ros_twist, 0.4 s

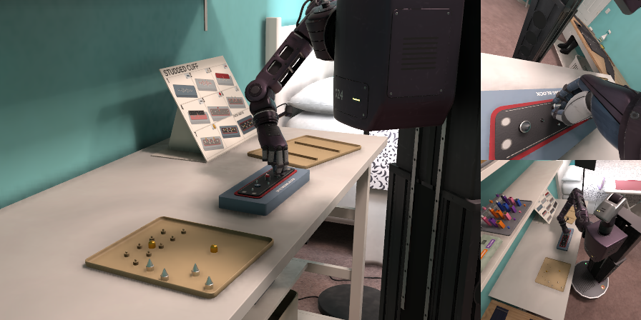R 91 -388 52, 0 0 -100, 1 100 0, 7, tips 13 29 104, 21 49 105, 5 47 105, -8 35 48, -18 35 44. Base. Camera 625 892 475, -31 -91 -27, -95 32 0

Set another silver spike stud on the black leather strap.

twist: {linear: {x: 0.000, y: 0.000, z: 0.000}, angular: {x: 0.00, y: 0.00, z: 0.00}}
gripper: {position: 0.005}
thumb: {thumb_x: -0.003, thumb_y: -0.018, thumb_z: 0.005}
index: {index_x: 0.004, index_y: 0.010, index_z: 0.004}
middle: {middle_x: 0.000, middle_y: 0.007, middle_z: 0.003}
ring: {ring_x: 0.000, ring_y: 0.000, ring_z: 0.000}
little: {little_x: 0.000, little_y: 0.000, little_z: 0.000}
cmd_vel: {linear: {x: 0.000, y: 0.000}, angular: {z: 0.000}}
